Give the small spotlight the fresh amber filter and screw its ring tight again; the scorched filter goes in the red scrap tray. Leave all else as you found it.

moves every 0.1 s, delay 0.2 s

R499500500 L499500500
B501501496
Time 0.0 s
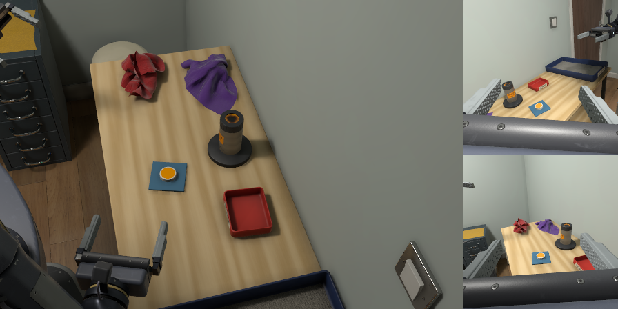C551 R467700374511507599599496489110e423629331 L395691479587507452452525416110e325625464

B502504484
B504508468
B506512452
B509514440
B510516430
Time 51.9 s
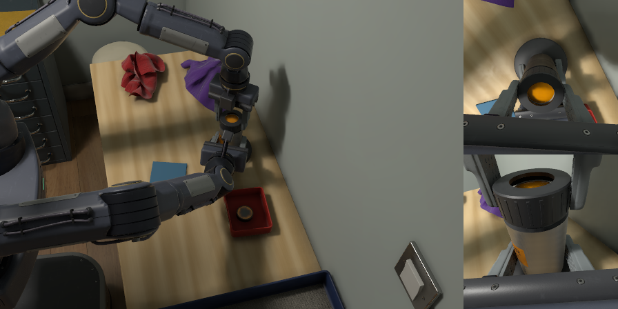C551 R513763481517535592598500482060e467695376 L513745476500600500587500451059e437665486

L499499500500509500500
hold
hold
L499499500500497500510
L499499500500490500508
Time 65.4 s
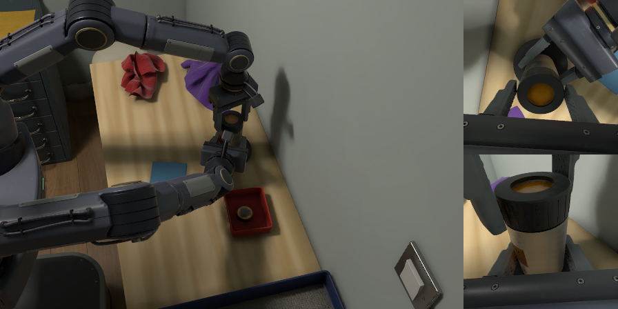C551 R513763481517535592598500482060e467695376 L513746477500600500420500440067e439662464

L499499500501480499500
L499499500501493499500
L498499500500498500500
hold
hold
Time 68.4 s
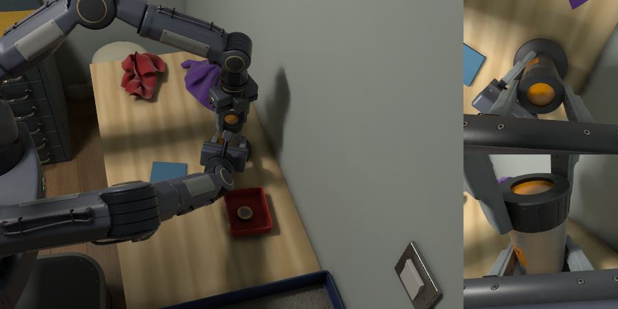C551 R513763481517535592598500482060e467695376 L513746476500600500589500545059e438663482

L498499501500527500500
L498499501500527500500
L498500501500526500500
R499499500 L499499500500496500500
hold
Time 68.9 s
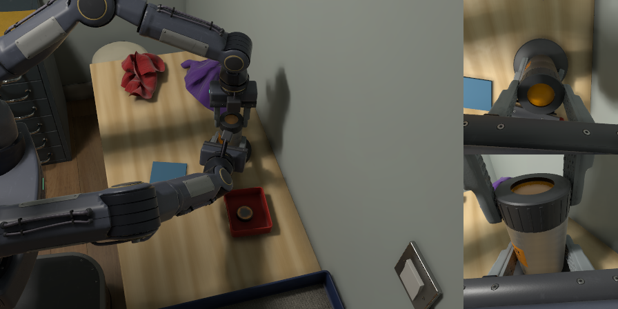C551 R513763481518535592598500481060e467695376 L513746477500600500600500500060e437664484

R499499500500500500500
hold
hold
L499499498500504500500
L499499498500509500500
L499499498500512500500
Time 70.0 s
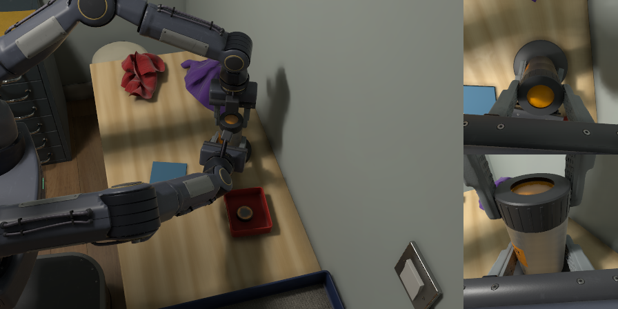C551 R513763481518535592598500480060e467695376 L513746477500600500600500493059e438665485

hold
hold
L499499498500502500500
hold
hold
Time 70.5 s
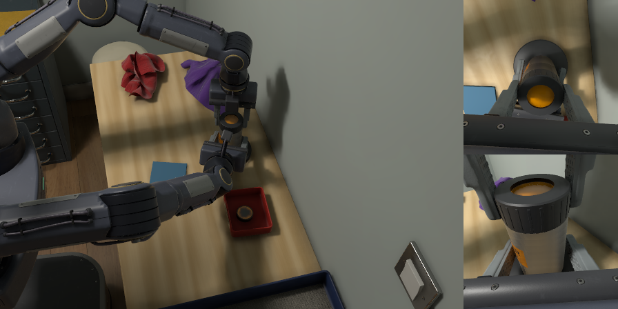C551 R513763481518535592598500481070e467695376 L513746477500600500600500493063e438665485

R498499499500500500530 L498499500500501500530
R498498496 L498494500
R497496490 L499488500
R496492482 L498476500500499499500
R494489474 L497468502500498497500
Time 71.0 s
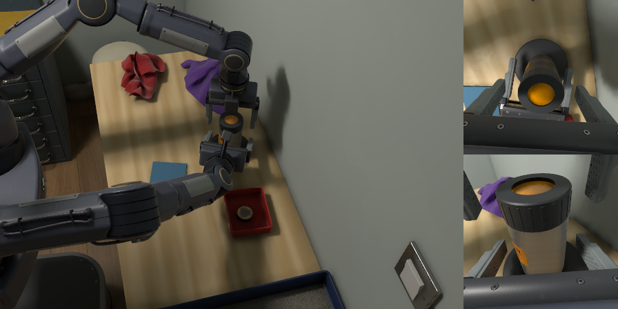C551 R513763480517535592598501481100e467694376 L513745476500600500600500491100e437664485

R493485465499500500500 L492465509500496492500
R492483460498499500500 L487472515501495487500
R491478459494499501500 L484477520501494483500
R491475461491499501500 L483481521500493482500
R493476469489499502500 L483484520499493483500
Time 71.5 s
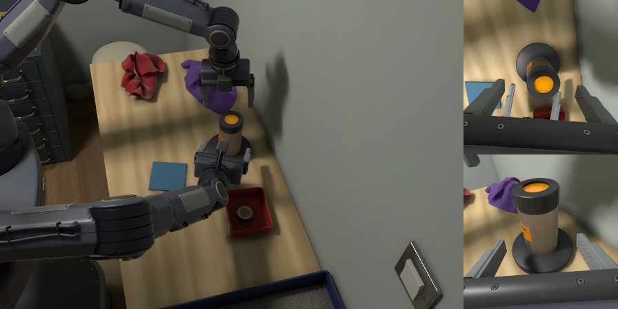C551 R510756465517537591598500481100e466686363 L509731481514599501599487496100e428653488

R495479474489499502500 L484485520499493483500
R496484483491499501500 L487487515500495486500
R497490490495500501500 L491491511500497491500
R499496495 L496495505500498495500
R499498498499500500500
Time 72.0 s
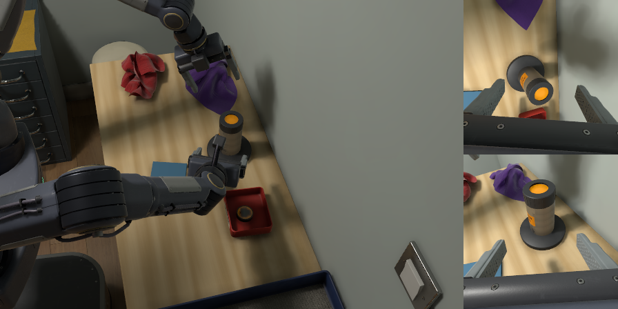C551 R507746451515552584598500482100e457664360 L502724490540592503591460507100e408639494

L499499499500500500500
hold
hold
hold
hold
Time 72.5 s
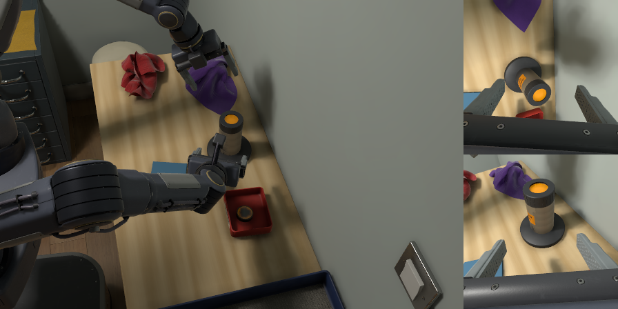C551 R507746451515553583598500482100e456662361 L502723491542590503590457508100e405637495

hold
hold
hold
hold
hold
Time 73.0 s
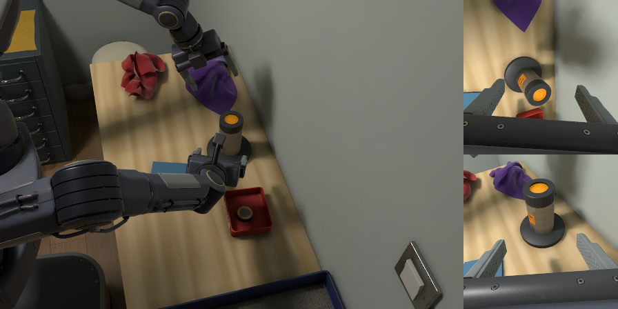C551 R507746451515553583598500482100e456662361 L502723491542591503590457508100e405637495

done
